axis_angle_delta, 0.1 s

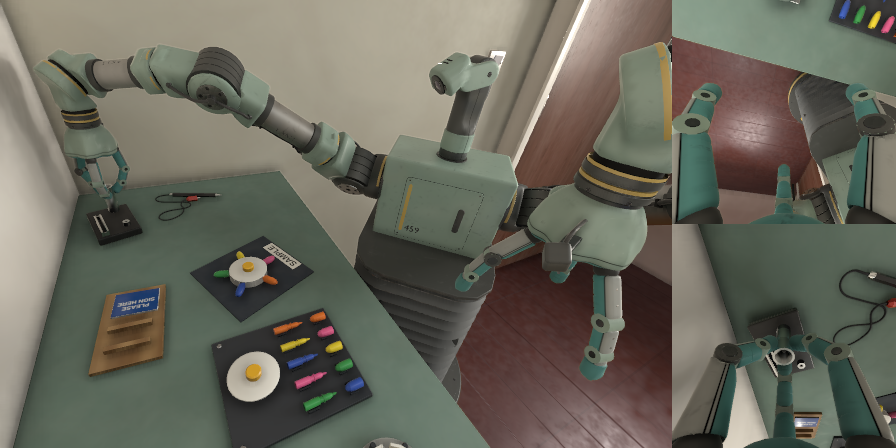R 320 -723 926, 0 1 -100, -20 98 0, 16, tips 0 -17 147, 15 7 146, -13 9 146. L 439 112 1056, 0 0 -100, 0 -100 0, 142, tips 0 82 147, 71 -41 147, -71 -41 147. Base. Camera 770 -53 1324, -80 -22 -57, -32 94 10

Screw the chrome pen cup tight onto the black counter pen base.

right position: 0.1 0.1 0.0; rotation: 0.00 0.00 -1.00 36.5; gripper: 0.1; thumb: 0.0 1.3 -0.6; index: -1.3 -0.7 -0.8; middle: 1.3 -0.9 -0.8
left position: 0.0 0.0 0.0; rotation: -0.92 0.38 -0.10 0.1
base: 0.0 0.0 0.0
